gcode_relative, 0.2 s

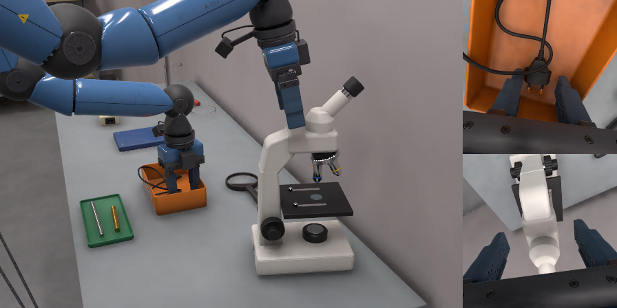R 656 56 1103, 20 -1 -98, 3 100 0, 88. L 455 303 826, 0 -1 -100, 92 40 0, 44. Base. Camera 488 -797 1411, 7 91 -41, 100 -9 -3

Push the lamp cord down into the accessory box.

T2 G91 G1 X-0.6 Y0.0 Z19.8
